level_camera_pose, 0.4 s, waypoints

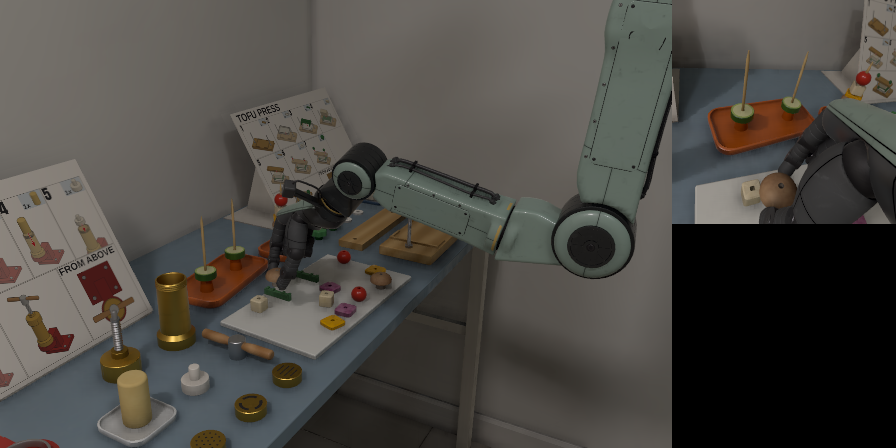R -100 494 1029, -34 93 -13, -35 0 94, 21, tips 20 27 148, 20 82 150, 8 52 79, -13 50 71. Camera 577, 0 36 93, 100 0 0
R475623507466593487465500594021t500500500i500500500m500500500r500500500

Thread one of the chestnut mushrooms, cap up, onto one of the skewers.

R460608520467593487465501594006t501509498i501491498m500501497r500501497
